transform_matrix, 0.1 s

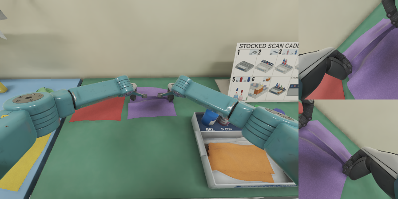R 626 -114 16, 1 1 -100, 100 -2 1, 0, tips 16 40 122, 22 50 125, 5 53 122. L 629 86 13, 0 1 -100, -100 3 0, 0, tips 16 -48 118, 20 -57 122, 4 -67 123. Base. Head 0 49. Camera 133 0 577, 66 0 -75, 0 -100 0
right matrix: 0.022 1.000 0.007 0.626 1.000 -0.022 0.010 -0.114 0.010 0.007 -1.000 0.016; gripper: 0.000; thumb: 0.016 0.040 0.122; index: 0.022 0.050 0.125; middle: 0.005 0.053 0.122
left matrix: -0.026 -1.000 0.000 0.629 -1.000 0.026 0.005 0.086 -0.005 0.000 -1.000 0.013; gripper: 0.000; thumb: 0.016 -0.048 0.118; index: 0.020 -0.057 0.122; middle: 0.004 -0.067 0.123
base: 0.000 0.000 0.000
head: -0.001 0.851

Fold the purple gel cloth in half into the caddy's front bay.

right matrix: 0.022 1.000 0.007 0.626 1.000 -0.022 0.009 -0.114 0.009 0.006 -1.000 0.014; thumb: 0.019 0.067 0.109; index: 0.019 0.028 0.114; middle: 0.005 0.049 0.120
left matrix: -0.025 -1.000 -0.002 0.630 -1.000 0.025 0.005 0.086 -0.005 0.002 -1.000 0.013; gripper: 0.012; thumb: 0.015 -0.037 0.124; index: 0.021 -0.060 0.125; middle: 0.004 -0.066 0.125
head: -0.003 0.851
